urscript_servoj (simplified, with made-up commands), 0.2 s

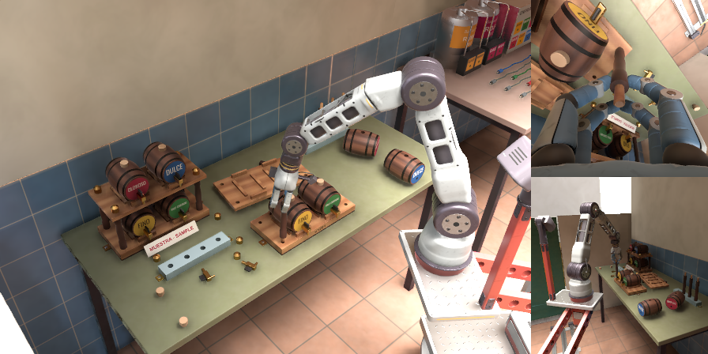R joints 15 17 114 2 39 -97, 798 -134 195, 17 -3 -98, 16 99 0, 16, tips 19 -16 146, 18 17 146, -18 5 142, -18 -5 142. Torso joints 366. Base. Camera 925 1134 1329, -5 -78 -63, -100 6 0
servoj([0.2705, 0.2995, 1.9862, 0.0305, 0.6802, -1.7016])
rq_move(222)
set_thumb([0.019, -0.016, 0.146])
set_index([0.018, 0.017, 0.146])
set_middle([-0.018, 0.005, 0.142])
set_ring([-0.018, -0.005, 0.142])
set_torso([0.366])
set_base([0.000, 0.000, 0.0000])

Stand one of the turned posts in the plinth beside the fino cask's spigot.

servoj([0.2705, 0.3036, 1.9893, 0.0308, 0.6736, -1.7019])
rq_move(253)
set_thumb([0.019, 0.005, 0.136])
set_index([0.018, -0.013, 0.131])
set_middle([-0.018, -0.012, 0.132])
set_ring([-0.018, 0.012, 0.132])
set_base([0.000, 0.000, -0.0001])
